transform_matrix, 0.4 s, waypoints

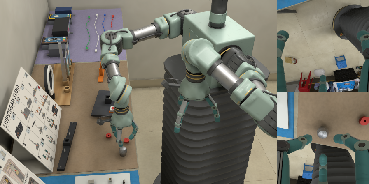R 457 71 896, 0 -1 -100, -54 -84 1, 52, tips 0 -34 146, 29 17 147, -29 17 146. L 304 351 1188, 0 0 -100, 0 -100 0, 142, tips 0 82 147, 71 -41 147, -71 -41 147. Base. Camera 783 1169 1959, -28 -76 -59, -94 35 -1
right matrix: 0.841 -0.540 -0.003 0.457 -0.540 -0.841 -0.005 0.071 0.001 0.006 -1.000 0.896; gripper: 0.052; thumb: 0.000 -0.034 0.146; index: 0.029 0.017 0.147; middle: -0.029 0.017 0.146
left matrix: 1.000 0.002 -0.002 0.304 0.002 -1.000 -0.002 0.351 -0.002 0.002 -1.000 1.188; gripper: 0.142; thumb: 0.000 0.082 0.147; index: 0.071 -0.041 0.147; middle: -0.071 -0.041 0.147
base: 0.000 0.000 0.000

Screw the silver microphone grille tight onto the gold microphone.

right matrix: 0.860 -0.510 0.004 0.459 -0.510 -0.860 -0.001 0.071 0.004 -0.002 -1.000 0.830; middle: -0.029 0.018 0.146
left matrix: 1.000 0.001 -0.003 0.304 0.001 -1.000 -0.002 0.350 -0.003 0.002 -1.000 1.188
